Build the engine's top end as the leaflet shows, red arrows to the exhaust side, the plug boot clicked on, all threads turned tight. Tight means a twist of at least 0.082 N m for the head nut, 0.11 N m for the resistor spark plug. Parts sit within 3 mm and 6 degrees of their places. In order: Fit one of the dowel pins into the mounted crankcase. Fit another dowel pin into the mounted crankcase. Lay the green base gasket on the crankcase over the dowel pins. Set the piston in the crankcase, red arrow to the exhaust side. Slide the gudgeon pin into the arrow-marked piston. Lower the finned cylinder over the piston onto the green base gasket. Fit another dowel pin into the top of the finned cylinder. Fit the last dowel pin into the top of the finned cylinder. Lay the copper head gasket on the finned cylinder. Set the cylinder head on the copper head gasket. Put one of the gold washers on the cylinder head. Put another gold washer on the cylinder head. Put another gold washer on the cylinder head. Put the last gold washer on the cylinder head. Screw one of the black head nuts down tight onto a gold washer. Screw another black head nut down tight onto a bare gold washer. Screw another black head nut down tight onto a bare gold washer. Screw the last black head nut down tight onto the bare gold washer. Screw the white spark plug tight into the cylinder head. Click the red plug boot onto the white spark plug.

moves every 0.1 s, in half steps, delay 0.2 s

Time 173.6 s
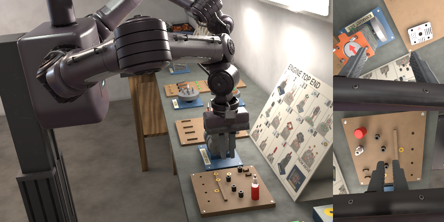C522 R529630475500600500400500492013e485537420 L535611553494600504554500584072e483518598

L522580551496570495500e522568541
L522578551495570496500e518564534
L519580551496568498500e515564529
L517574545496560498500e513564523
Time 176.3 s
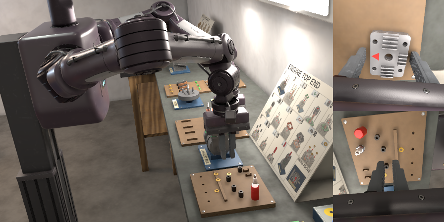C522 R529630475500600500400500492013e484537420 L546658575500600500600500494072e491552612

L497498502500500500460
hold
L497500500500500500460
L497500500500500500490
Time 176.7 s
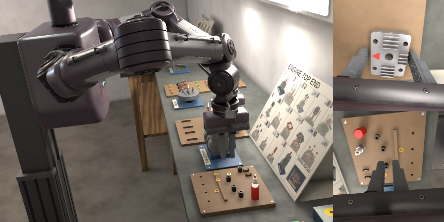C522 R529630475500600500400500492013e484537420 L546658575500600500600500494059e491552613

L497500500500500500490
L497500500500500500490
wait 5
L497474500
L496446495
L491424479500498500500
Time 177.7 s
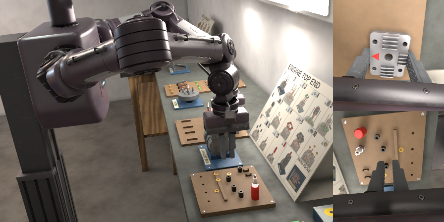C522 R529630475500600500400500492013e484537420 L545658575500600500600500494057e491552613

L482414463500496500500e496454488
L478406451500494500500
L477404450500494500500
L478404449500494500500
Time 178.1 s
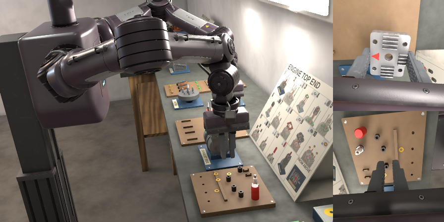C522 R529630475500600500400500492013e484537420 L543641569500600500600500496057e489544613

L478404449500494500500e493442465
L477404447500494500500e486426455
L476406445500494500500e485432454
L471424432500494500500e488446448
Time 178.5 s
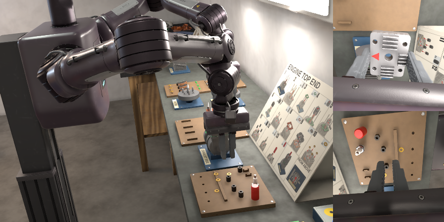C522 R529630475500600500400500492013e484537420 L539620558501600500600499501057e487533609

L467446420500494500500e494458442
L465474414498494501500e505480441
L467500417498494501500
L477526447
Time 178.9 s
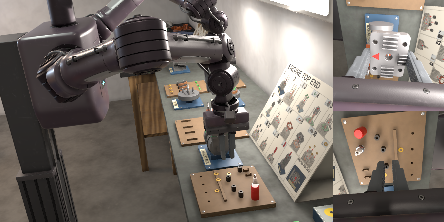C522 R529630475500600500400500492013e485537420 L533605542501600500600499506057e484519599

L490536480
L496522498
L495506504
hold
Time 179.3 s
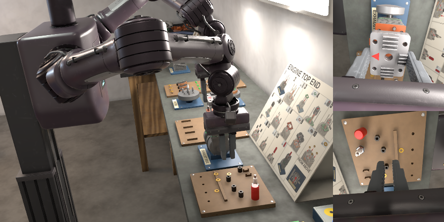C522 R529630474500600500400500492013e485537420 L529611532500600500600500508057e487521592

hold
L500498500
L502502503
L501506504
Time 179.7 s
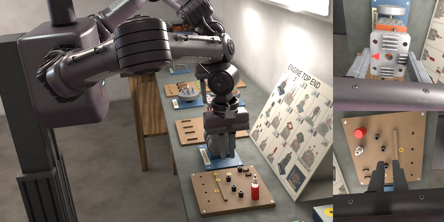C522 R529630475500600500400500492013e485537420 L529611532500600500600500508057e487522592

L498506504
L497506502
L496504501
L496502501
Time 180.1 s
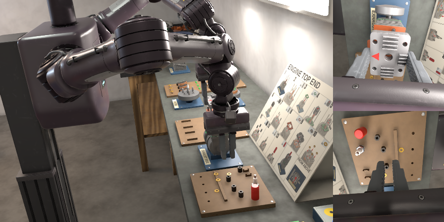C522 R529630475500600500400500492013e485537420 L529613532500600500600500508057e487523592

L498500501500500500500
hold
hold
L498512501
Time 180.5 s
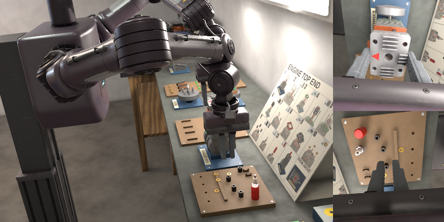C522 R529630475500600500400500492013e485537420 L529614532500600500600500508057e488523592

L498524501
L498524501
L498518501
L498514501
